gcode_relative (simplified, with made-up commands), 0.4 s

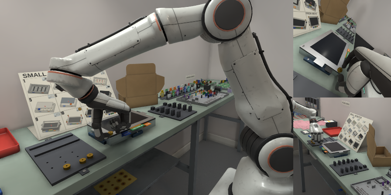R 509 189 39, -2 -5 -100, -1 -100 5, 13, tips 24 43 155, 24 93 157, 9 62 105, -14 57 93, -31 57 83. Base. Camera 12 531 339, 66 -71 -25, -73 -68 -2

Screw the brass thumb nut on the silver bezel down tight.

G91 G1 X3.4 Y-1.9 Z-1.4 A-0.1 B-0.3 C43.2 S10.9
M100 (index) -0.6 -0.6 -0.2
M100 (little) -0.3 -1.2 0.8
M100 (base) 1.0 -0.1 -0.1
